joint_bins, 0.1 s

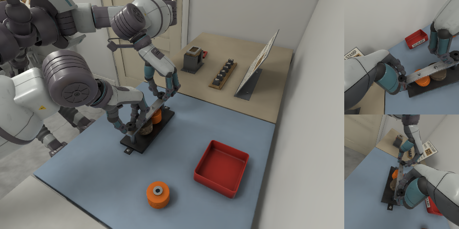R joints 122 50 -72 108 103 -69 -20, 704 -93 949, 1 0 -100, 23 97 0, 23, tips 21 37 153, 34 81 155, 9 79 155. L joints 126 44 -77 123 60 -96 80, 702 90 948, 0 -1 -100, -99 -11 1, 22, tips 20 -36 153, 34 -78 155, 9 -79 154. Torso joints 271. Base. Camera 1019 -400 1373, -36 65 -67, 87 49 0

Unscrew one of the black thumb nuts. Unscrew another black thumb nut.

126 119 133 116 141 108 91 17 128 128 128 128 128 128 128 128 128 127 118 129 123 130 103 163 16 128 128 128 128 128 128 128 128 128 128 128 128 128
